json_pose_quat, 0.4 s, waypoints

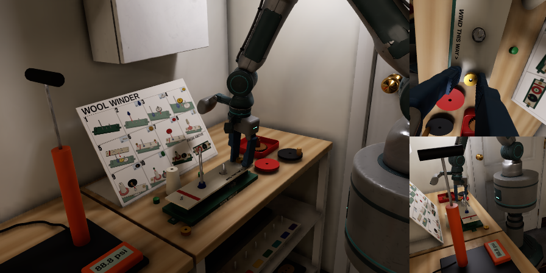R 486 137 61, 13 -1 -99, 99 -3 13, 34. Base. Camera -129 870 517, 66 -65 -37, -71 -70 -6
{"arm": {"position": [0.486, 0.137, 0.061], "rotation": [0.046, 0.717, 0.694, 0.043], "gripper": 0.034}, "base": [0.000, 0.000, 0.000]}

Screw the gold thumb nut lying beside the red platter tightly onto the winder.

{"arm": {"position": [0.483, 0.147, 0.062], "rotation": [0.028, 0.378, 0.924, 0.056]}}
